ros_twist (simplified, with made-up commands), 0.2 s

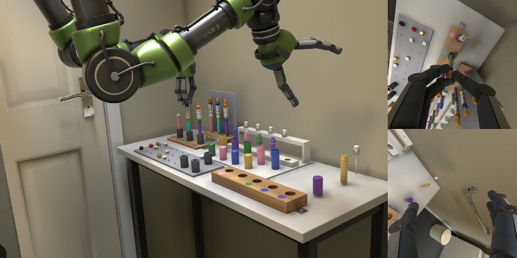R 579 -348 300, 78 -24 -58, 47 -39 79, 126, tips 0 -75 146, 12 74 147, -12 74 147. L 657 294 167, 0 0 -100, 94 33 0, 0, tips 0 8 145, 12 -13 147, -12 -1 143. Base. Camera -174 -952 416, 55 80 -24, 81 -58 -7

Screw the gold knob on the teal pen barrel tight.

right_twist: {linear: {x: 0.000, y: 0.000, z: 0.000}, angular: {x: 0.00, y: 0.00, z: 0.00}}
right_gripper: {position: 0.126}
right_thumb: {thumb_x: 0.000, thumb_y: 0.000, thumb_z: 0.000}
right_index: {index_x: 0.000, index_y: 0.000, index_z: 0.000}
right_middle: {middle_x: 0.000, middle_y: 0.000, middle_z: 0.000}
left_twist: {linear: {x: -0.003, y: 0.003, z: -0.002}, angular: {x: 0.01, y: 0.01, z: 0.23}}
left_gripper: {position: 0.000}
left_thumb: {thumb_x: 0.000, thumb_y: 0.019, thumb_z: 0.005}
left_index: {index_x: 0.000, index_y: -0.025, index_z: 0.013}
left_middle: {middle_x: 0.000, middle_y: 0.006, middle_z: -0.005}
cmd_vel: {linear: {x: 0.000, y: 0.000}, angular: {z: 0.00}}
